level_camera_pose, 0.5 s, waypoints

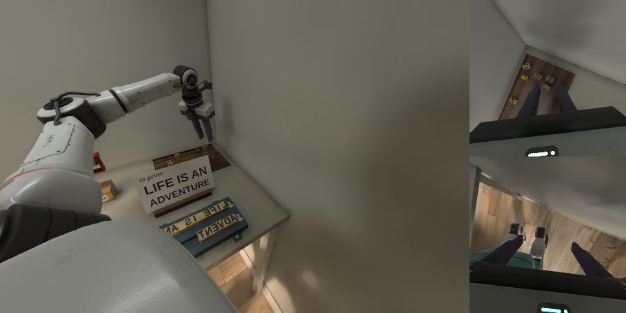R 272 225 -76, 0 100 0, 70 0 -71, 128. L -127 313 622, 10 95 28, 89 4 -46, 39. Base. Head 45 34. Camera 451, 0 56 83, 100 0 0
R568556231500600500570500429128 L468578405510595528589504454039 B500500500 E500500

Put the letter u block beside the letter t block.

L459594433505591541596507472039 E499500
